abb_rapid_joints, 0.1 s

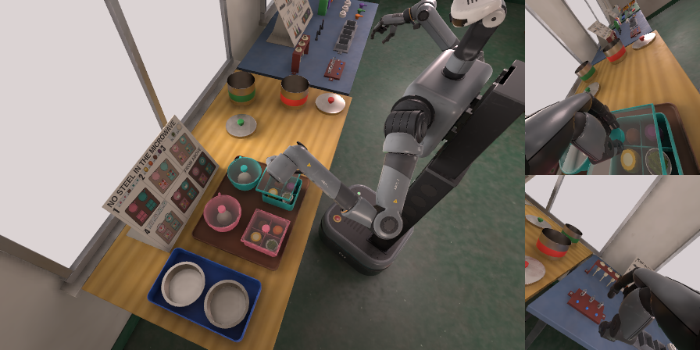R joints -16 52 34 130 75 -72 -8, 468 -419 236, 24 8 -97, 91 34 25, 26, tips 17 17 123, 26 76 125, 6 43 74, -13 41 66. L joints -31 42 42 127 85 -87 -40, 333 471 123, -1 0 -100, -79 61 1, 17, tips 17 -28 123, 25 -62 126, 6 -60 124, -14 -43 57. Torso joints 628. Base. Camera -39 942 1026, 39 -40 -83, -73 -69 -1
T_ROB_R: MoveAbsJ [-16.0,52.1,34.5,129.6,75.1,-71.7,-8.0], vmax, fine, tool0;
T_ROB_R: g_MoveTo 25.9;
T_ROB_R: Set_thumb [16.9,17.3,123.2];
T_ROB_R: Set_index [26.2,76.1,125.0];
T_ROB_R: Set_middle [5.6,43.3,74.4];
T_ROB_R: Set_ring [-13.1,40.6,66.5];
T_ROB_L: MoveAbsJ [-31.0,42.5,42.1,126.6,84.7,-87.0,-40.2], vmax, fine, tool0;
T_ROB_L: g_MoveTo 16.9;
T_ROB_L: Set_thumb [16.6,-27.8,123.4];
T_ROB_L: Set_index [24.9,-62.3,125.6];
T_ROB_L: Set_middle [5.6,-60.0,124.3];
T_ROB_L: Set_ring [-13.6,-43.2,56.6];
Set_torso [628.4];
Set_base [0.0,0.0,0.0];

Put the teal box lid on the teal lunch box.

T_ROB_R: MoveAbsJ [-16.0,52.2,34.4,129.6,75.0,-71.7,-7.9], vmax, fine, tool0;
T_ROB_R: g_MoveTo 26.1;
T_ROB_R: Set_thumb [17.0,17.1,123.2];
T_ROB_R: Set_index [26.1,76.2,125.0];
T_ROB_R: Set_middle [5.6,43.4,74.2];
T_ROB_R: Set_ring [-13.2,40.6,66.6];
T_ROB_L: MoveAbsJ [-32.5,41.7,40.4,127.7,83.2,-86.7,-40.5], vmax, fine, tool0;
T_ROB_L: g_MoveTo 2.0;
T_ROB_L: Set_thumb [19.3,-51.2,115.5];
T_ROB_L: Set_index [23.8,-47.6,120.5];
T_ROB_L: Set_middle [5.6,-51.0,120.1];
T_ROB_L: Set_ring [-13.5,-43.3,56.6];
